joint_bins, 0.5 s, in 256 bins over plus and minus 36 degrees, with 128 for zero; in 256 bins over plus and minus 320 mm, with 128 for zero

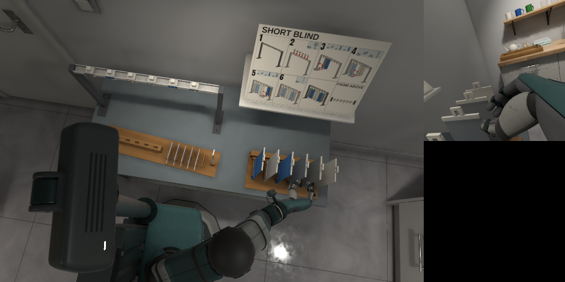R joints -35 29 136 -55 66, 486 346 262, 23 84 -49, 97 -21 10, 16, tips 15 31 125, 21 63 125, 4 62 125. Torso joints 658. Base. Camera 163 164 1316, -3 27 -96, 99 14 1

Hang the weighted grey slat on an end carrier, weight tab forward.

121 146 110 128 129 44 128 128 128 128 128 128 128 128 128 128 128 128 128
